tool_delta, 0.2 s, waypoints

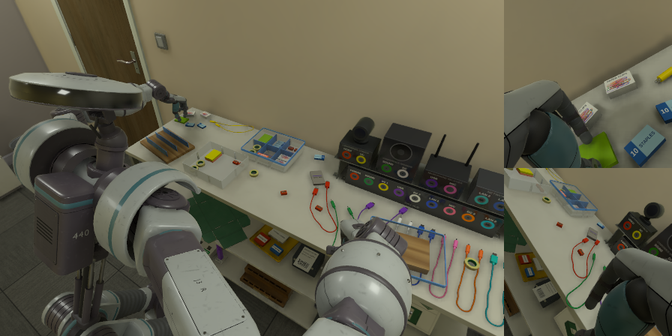R 239 779 510, 1 100 0, 10 0 100, 19, tips 21 31 153, 23 86 155, 9 55 93. L -452 915 1552, 1 100 1, -48 1 -88, 12, tips 22 -35 153, 23 -80 155, 9 -54 84. Base. Camera 943, -3 65 76, 100 5 0

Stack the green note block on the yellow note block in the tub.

R500500499500500500499t500500500i499500500m500500500 L500500491500500500488t501491498i502510498m500499496 B499500500
